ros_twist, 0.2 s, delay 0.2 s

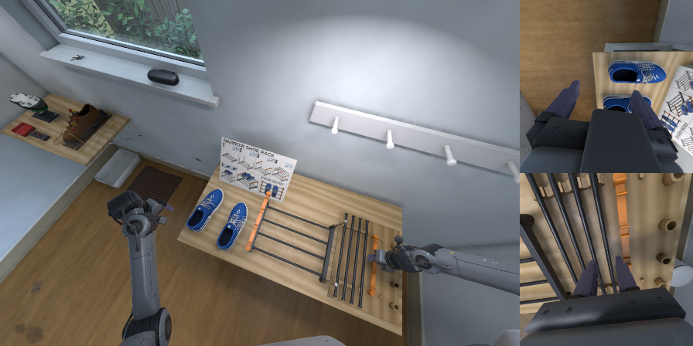R 164 -531 899, 0 0 -100, -45 -89 0, 34. L 420 379 1070, 0 0 -100, 78 -62 0, 94. Base. Camera 222 -7 1791, 45 -5 -89, -12 -99 0

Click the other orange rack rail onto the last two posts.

right_twist: {linear: {x: -0.025, y: -0.054, z: -0.030}, angular: {x: 0.00, y: 0.00, z: 0.00}}
right_gripper: {position: 0.034}
left_twist: {linear: {x: 0.000, y: 0.000, z: 0.000}, angular: {x: 0.00, y: 0.00, z: 0.00}}
left_gripper: {position: 0.094}
cmd_vel: {linear: {x: 0.000, y: 0.000}, angular: {z: 0.00}}
